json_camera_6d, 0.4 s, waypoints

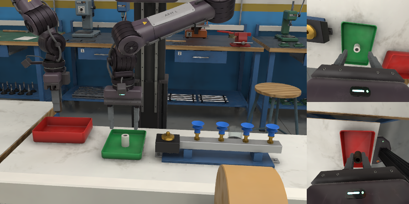R -317 13 1068, -1 94 33, -7 -33 94, 23. L -91 71 1001, -1 94 33, -100 -3 4, 64. Base. Camera 475, 1 -94 -33
{"right": {"position": [-0.317, 0.013, 1.068], "rotation": [-0.998, 0.011, -0.066, -0.066, -0.333, 0.941], "gripper": 0.023}, "left": {"position": [-0.091, 0.071, 1.001], "rotation": [-0.050, 0.326, -0.944, -0.999, -0.029, 0.043], "gripper": 0.064}, "base": [0.000, 0.000, 0.000]}

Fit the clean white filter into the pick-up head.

{"right": {"position": [-0.317, 0.012, 1.068], "rotation": [-0.998, 0.011, -0.066, -0.066, -0.333, 0.941], "gripper": 0.013}, "left": {"position": [-0.088, 0.120, 1.015], "rotation": [-0.050, 0.327, -0.944, -0.999, -0.028, 0.043], "gripper": 0.046}, "base": [0.000, 0.000, 0.000]}
